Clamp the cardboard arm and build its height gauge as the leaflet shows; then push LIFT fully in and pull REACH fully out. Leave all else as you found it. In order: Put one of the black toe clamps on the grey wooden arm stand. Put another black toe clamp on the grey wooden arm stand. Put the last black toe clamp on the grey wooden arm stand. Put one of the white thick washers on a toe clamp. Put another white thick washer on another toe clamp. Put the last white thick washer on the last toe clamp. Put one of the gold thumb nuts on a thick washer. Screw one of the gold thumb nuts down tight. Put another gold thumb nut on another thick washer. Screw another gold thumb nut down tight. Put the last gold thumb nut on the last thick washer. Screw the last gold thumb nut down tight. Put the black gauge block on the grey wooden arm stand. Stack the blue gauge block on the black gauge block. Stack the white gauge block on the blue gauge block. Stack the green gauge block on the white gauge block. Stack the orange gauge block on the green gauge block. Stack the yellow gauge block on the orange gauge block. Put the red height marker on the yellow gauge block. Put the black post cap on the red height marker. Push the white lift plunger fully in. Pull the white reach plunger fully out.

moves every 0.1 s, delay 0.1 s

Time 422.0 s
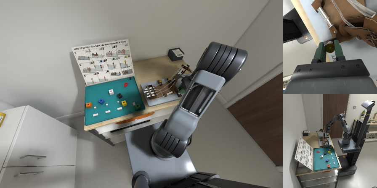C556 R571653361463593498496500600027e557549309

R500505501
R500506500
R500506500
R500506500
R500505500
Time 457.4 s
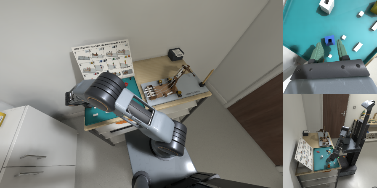C556 R424659339526585546587500451040e474565293

R500517500
R500512500
hold
hold
R500500500500500500460
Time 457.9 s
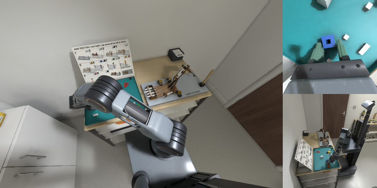C556 R424666339527585545586500450040e471569294

hold
hold
hold
hold
hold
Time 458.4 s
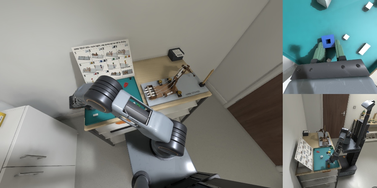C556 R424666339527585545586500450029e471570294

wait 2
R500489500
R502480501
R512480504500498500500
R524486508500495500500
R537484511500490500500
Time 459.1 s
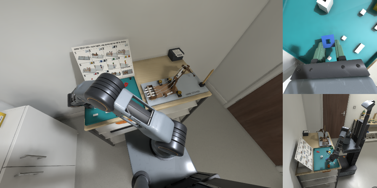C556 R426660339526585546587500451029e475565294

R549480513500488500500
R556477514500487500500
R557476514500488499500
R558475513500489499500
R559475513500489500500
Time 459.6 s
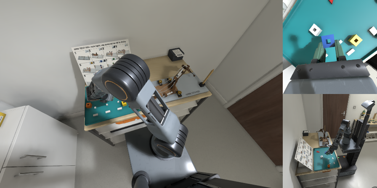C556 R451650347516585550595500470029e495548293

R559475512500490500500
R559475511500491499500
R558475511500491499500
R559475511500491499500
R561475510500492500500
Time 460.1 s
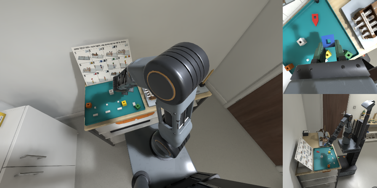C556 R481637354506585552599500489029e521536284

R559476509500492500500
R554478508500493499500
R549481508500494499500
R547483507500494499500
R547484507500494500500
